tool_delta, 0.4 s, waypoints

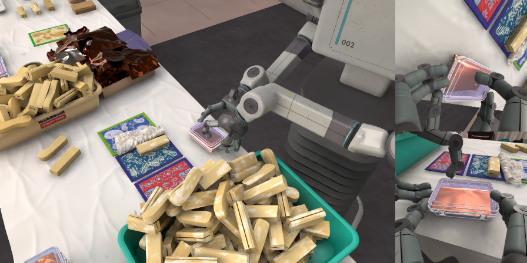R 66 802 781, -63 41 -66, -74 -8 66, 108, tips 0 -63 146, 12 56 148, -12 68 146. L 61 801 716, -47 87 14, -81 -49 32, 38, tips 0 29 130, 12 -28 131, -12 -26 130. Camera 1641, 0 72 69, 100 -1 0

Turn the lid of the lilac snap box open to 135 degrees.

R500500500498500500485t500506501i500501500m500486503 L498503501500501499501t500501500i500499500m500500500
